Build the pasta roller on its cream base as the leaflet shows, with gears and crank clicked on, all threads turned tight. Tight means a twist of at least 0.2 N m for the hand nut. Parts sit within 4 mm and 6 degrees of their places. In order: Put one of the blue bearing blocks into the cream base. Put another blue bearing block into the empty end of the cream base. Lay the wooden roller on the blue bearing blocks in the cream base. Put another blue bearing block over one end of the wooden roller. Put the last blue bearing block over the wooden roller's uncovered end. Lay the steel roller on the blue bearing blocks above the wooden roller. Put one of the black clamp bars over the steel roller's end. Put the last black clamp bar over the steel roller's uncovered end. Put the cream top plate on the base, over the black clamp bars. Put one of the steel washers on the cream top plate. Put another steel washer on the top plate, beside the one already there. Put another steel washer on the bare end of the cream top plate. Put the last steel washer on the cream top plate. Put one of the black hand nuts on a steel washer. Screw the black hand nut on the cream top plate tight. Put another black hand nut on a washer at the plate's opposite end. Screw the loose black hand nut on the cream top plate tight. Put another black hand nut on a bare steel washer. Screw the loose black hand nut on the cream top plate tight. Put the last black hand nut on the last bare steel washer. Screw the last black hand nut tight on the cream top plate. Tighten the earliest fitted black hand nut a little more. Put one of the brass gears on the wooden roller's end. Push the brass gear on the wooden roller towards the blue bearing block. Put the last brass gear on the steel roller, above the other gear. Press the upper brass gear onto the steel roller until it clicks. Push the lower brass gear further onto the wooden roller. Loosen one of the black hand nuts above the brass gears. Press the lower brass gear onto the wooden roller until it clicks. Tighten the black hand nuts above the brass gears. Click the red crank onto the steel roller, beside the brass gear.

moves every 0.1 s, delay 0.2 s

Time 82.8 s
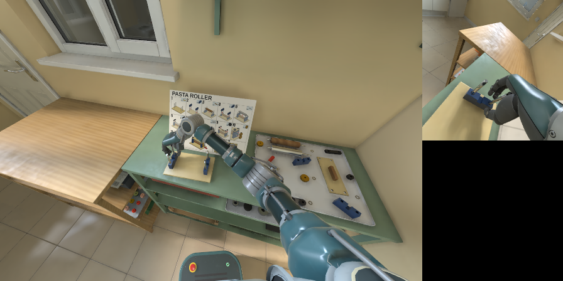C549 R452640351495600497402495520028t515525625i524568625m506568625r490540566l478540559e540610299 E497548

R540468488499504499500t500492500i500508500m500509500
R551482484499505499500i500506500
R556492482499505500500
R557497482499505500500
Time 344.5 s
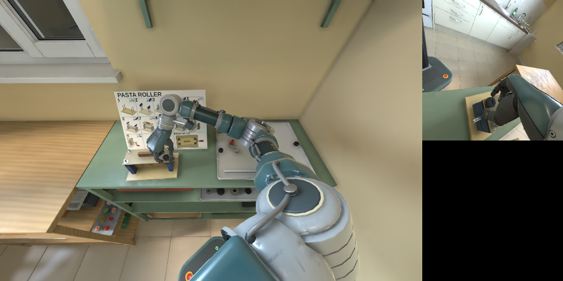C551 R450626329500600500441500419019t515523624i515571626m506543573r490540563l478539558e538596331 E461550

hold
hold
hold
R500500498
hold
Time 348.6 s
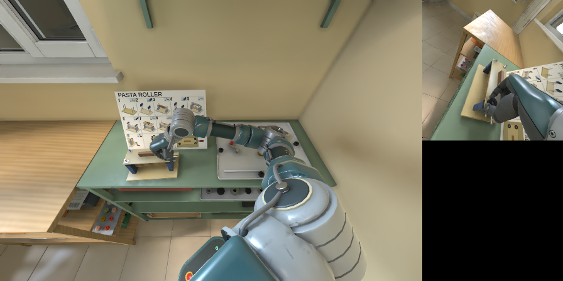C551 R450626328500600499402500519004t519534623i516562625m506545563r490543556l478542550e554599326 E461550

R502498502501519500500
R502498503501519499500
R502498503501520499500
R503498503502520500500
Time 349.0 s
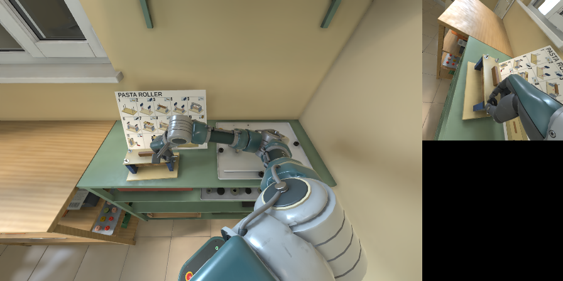C551 R450626328500600499410500544005t517534623i516562625m506545563r490543556l478542550e552602325 E461550

R503498503502520500500
R503498503501519499500
R503498502501518499500
R504497502501512499500
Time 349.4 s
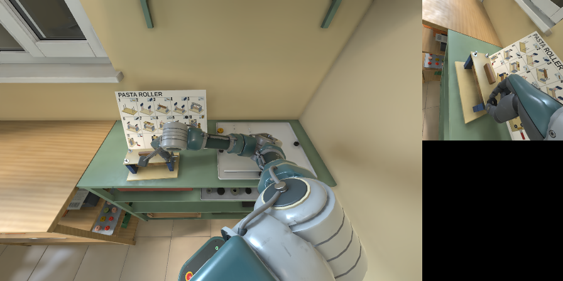C551 R450626328499600500426500567005t517534623i516562625m506545563r490543556l478542550e547606324 E461550

hold
hold
R501499499500500500500
hold
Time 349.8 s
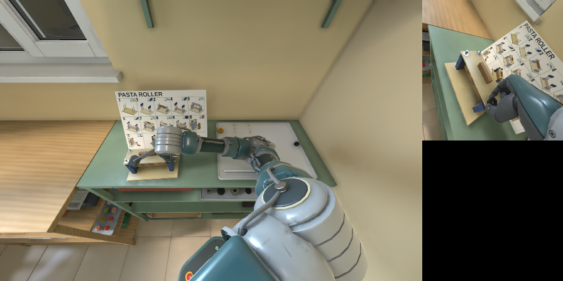C551 R450626328500600499438500578005t516534623i516562625m506545563r490543556l478542550e543608323 E461550

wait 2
Rt502532485i507463480
Rt500514495i502483494
Rt500499500i500501500
hold
Rt500499500i501501500
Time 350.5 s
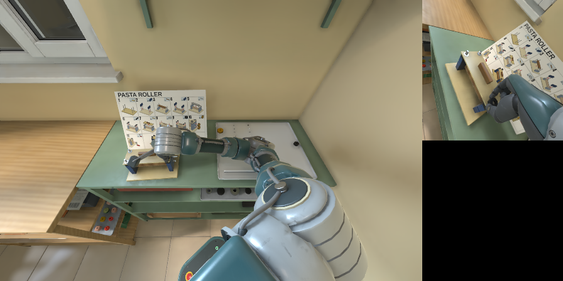C551 R449626328499600499437500578005t515534623i516562625m506545563r490543556l478542550e542609322 E461550

Rt499499500i500501500
Rt499496500i500503500m500500501
Rt499490500i499507500m500499505r500499502l500499501
Rt499491501i498508500m500499506r500498506l501498505
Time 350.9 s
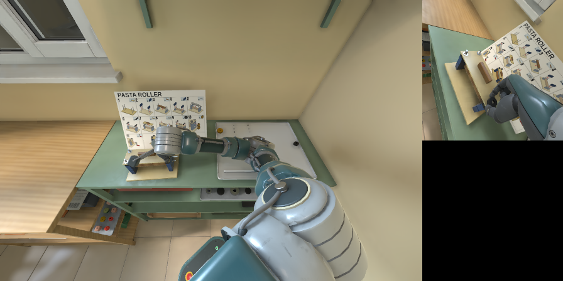C551 R450626328500600499438500578009t516531623i517566625m506545563r490543556l478542550e542608322 E461550

Rt500495501i499504500m500500506r500498504l501497505
Ri499499500m500500506r500497504l501498506
R501498500501501500500i500497500m500499505r500499505l500500503
R504497503501500499500m500500502l500500503
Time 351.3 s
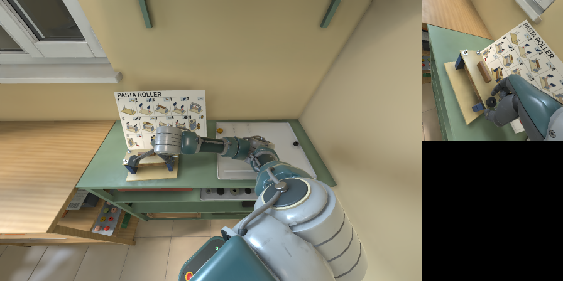C551 R450626328500600499438500578021t515522624i515574625m506544568r490541560l479540555e541608322 E461550

R504498503501484499500m500500502r500501503
R501500501500464499500
R501500499499453499500r500500501l500500501
R501499498498449500500
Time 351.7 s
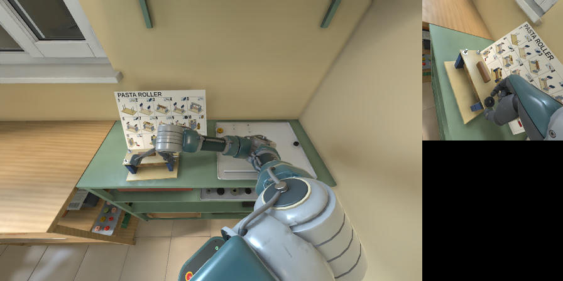C551 R451625329501600500431500573020t515523624i515571625m506544573r490540565l478539559e545607323 E461550

R500499499498448500500
R499499499498449501500
R499499499498449501500
R500499499499449500500
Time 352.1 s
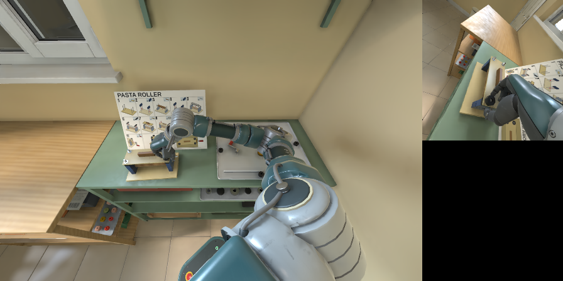C551 R451625329502600501400502509020t515523624i515571625m506544574r490540566l478539559e553598327 E461550

R500498499499449500500
R500498499499450500500
R499498499499466500500
R500499499499486500500
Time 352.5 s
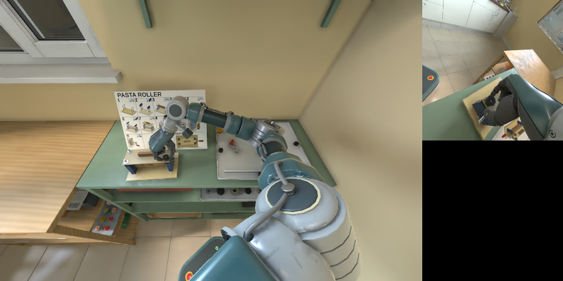C551 R451625329501600501421501439020t515523624i515571625m506544574r490540566l478539559e545595330 E461550

hold
hold
hold
hold
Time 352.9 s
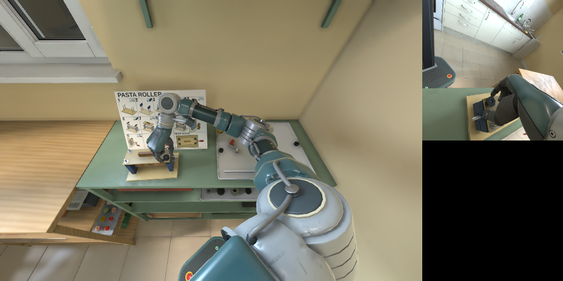C551 R451625329500600500443500418020t515523624i515571625m506544574r490540566l478539559e538594331 E461550

hold
hold
R498501497
R497502496501503501500
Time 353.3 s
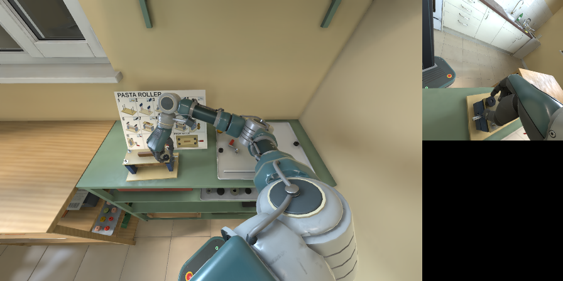C551 R451625329501600500443500418020t515523624i515571625m506544574r490540566l478539559e538594331 E461550

R497501497501514501500
R500500498501525500500t500503500i500497500
R501500498501530500500t500505500i500495500
R500500498500529501500i500495500
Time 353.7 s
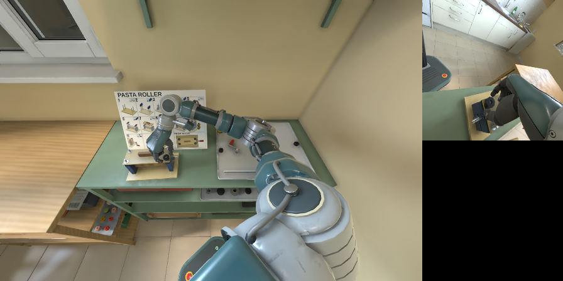C551 R450626329500600501432500427019t515523624i515571625m506544574r490540566l478539559e540595331 E461550

R499500498500518501500t500504500i500494500
R499500498t500504500i500494500
Rt500504500i500499500
Rt500509498i501491497
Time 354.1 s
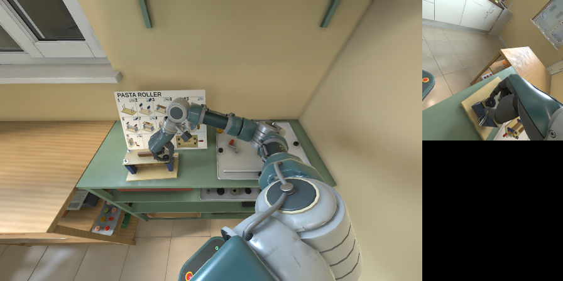C551 R450626329500600500412500453012t515528624i515565626m506544574r490540566l478539559e547596329 E461550

Rt502526490i504474489m500500497r500500497l501500498
Rt505540480i508461479
Rt505543476i509458475m500500497r500500497l501501497
Rt505543477m500500497r500500497
R500499498500501500500i509458475m500500497r500500497l501500498
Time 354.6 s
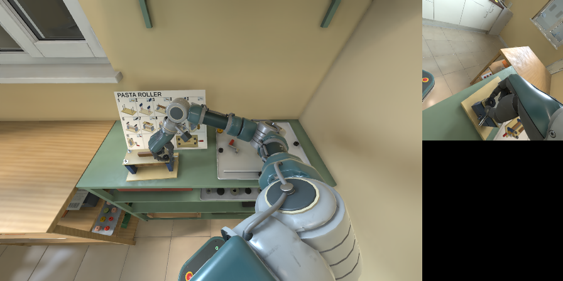C551 R450626329500600500412500452008t516530624i515563625m506544572r490540564l479539558e548596329 E461550

R499499498500507500500m500500497r500500497l500500498
R499499498500513500500m500500497r500500497l500500498
R499499498501516500500
R499499498501517500500t507542477m500500497r500501497l500501498
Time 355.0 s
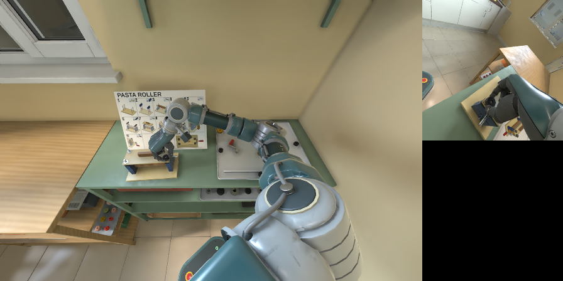C551 R450626329500600500410500456007t515531624i516563625m506544568r490540561l479540555e548596329 E461550

R499499499501518500500
R499499499500518500500t509542477m500500497l500501498
R499499499500518500500
R499499499501517500500t510542477m500501498r499501499l500501499
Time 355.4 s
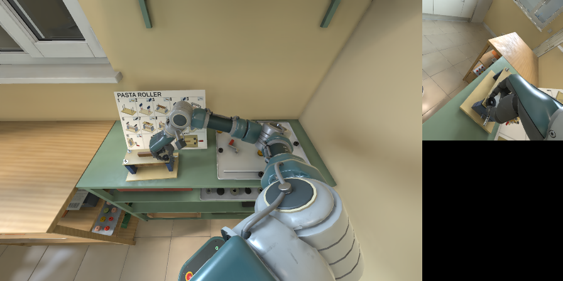C551 R450626329500600501402500479007t512531624i516563625m507544565r491541557l479541553e552596328 E461550

R499499499501517500500
R499499499501517500500
R499499499501518500500r500502499
R499499499501518500500
